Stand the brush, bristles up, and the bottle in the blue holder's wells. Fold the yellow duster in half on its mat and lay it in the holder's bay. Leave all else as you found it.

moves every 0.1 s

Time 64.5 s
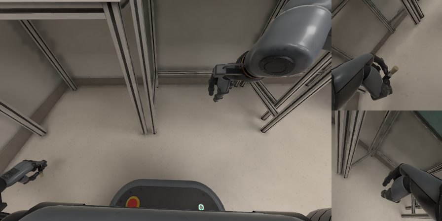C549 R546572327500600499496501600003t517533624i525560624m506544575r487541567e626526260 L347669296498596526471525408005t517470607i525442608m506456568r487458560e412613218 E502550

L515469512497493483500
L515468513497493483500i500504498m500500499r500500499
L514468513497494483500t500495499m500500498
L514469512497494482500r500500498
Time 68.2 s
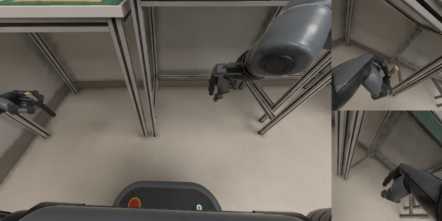C549 R546571327500600499496501600003t517533624i525560624m506544575r487541567e626526260 L396582327587545520530482406004t518469608i525442609m506456568r487458560e399605228 E502550

R500476500e500480500 L500476500e498479501
R500478500e500480500 L500478500e499480500
R500479500e500480500 L500479500e500480500
R500480499e500480500 L500480500e501480500
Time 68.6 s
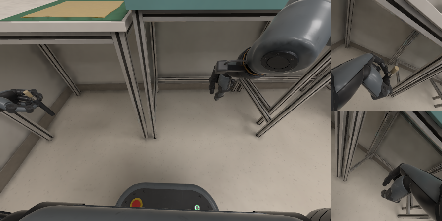C549 R546570327500600499496501600003t517533624i525560624m506544575r487541567e626526260 L396580327587545519530482406004t518469608i525442609m506456568r487458560e398604228 E502550

R500479499e500479500 L500479500e500479500
R500479500e500479500 L500479500e500480500
R500481500e500480500 L500481500e501480500
R500479500e500479500 L500479500e500479500
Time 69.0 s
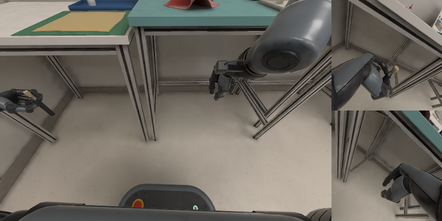C549 R546570327500600499497501600003t517533624i525560624m506544575r487541567e626526260 L396581327587545519530482406004t518469608i525442609m506456568r487458560e398605229 E502550

R500479500e500479500 L500479500e500479499
R500479500e500479500 L500479500e500480500
R500480500e500480500 L500480500e500480500
R500481500e500481500 L500481500e501481499
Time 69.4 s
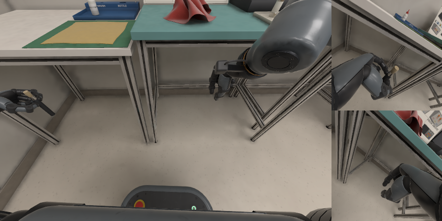C549 R546570327500600499496501600003t517533624i525560624m506544575r487541567e626526260 L396580327587545519530482406004t518469608i525442609m506456568r487458560e398604229 E502550

R500479500e500480500 L500479500e500480500
R500479500e500480500 L500479500e500480500
R500480500e500480500 L500480500e500480500
R500481500e500480500 L500481500e501481499
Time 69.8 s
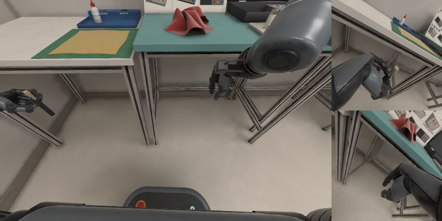C549 R546570327500600499497501600003t517533624i525560624m506544575r487541567e626526260 L396580327587545519530482406004t518469608i525442609m506456568r487458560e398604229 E502550

R500481500e500480500 L500481500e501480499
R500479500e500479500 L500479500e500479500
R500479500e500479500 L500479500e500479500
R500479500e500479500 L500478500e500479500
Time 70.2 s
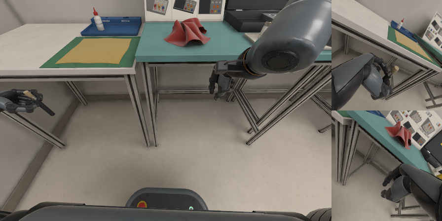C549 R546570327500600499496501600003t517533624i525560624m506544575r487541567e626526260 L396580327587545519530482406004t518469608i525442609m506456568r487458560e398604229 E502550

R500480500e500479500 L500479500t500497499r500500501e500480499
R500481500e500480500 L500480499e501481499
R500479500e500480500 L500480499e500480500
R500480500e500480500 L500480500e500480500
